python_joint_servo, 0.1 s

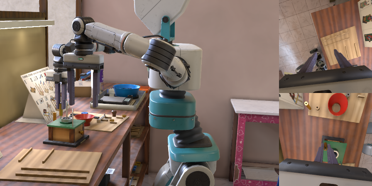R joints 102 19 -103 72 -76 85 -25, 545 -102 147, 0 0 -100, -97 24 0, 15. L joints 147 70 -125 110 -67 103 113, 370 370 273, 0 0 -100, 97 -24 0, 75. Torso joints 320. Base. Camera 170 1712 573, 1 -98 -19, -100 -1 3
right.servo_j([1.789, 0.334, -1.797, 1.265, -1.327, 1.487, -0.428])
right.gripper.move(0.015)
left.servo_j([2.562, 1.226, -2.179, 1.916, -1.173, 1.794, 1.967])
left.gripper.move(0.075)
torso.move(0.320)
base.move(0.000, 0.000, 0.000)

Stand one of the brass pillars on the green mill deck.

right.servo_j([1.772, 0.336, -1.803, 1.271, -1.339, 1.467, -0.424])
right.gripper.move(0.007)
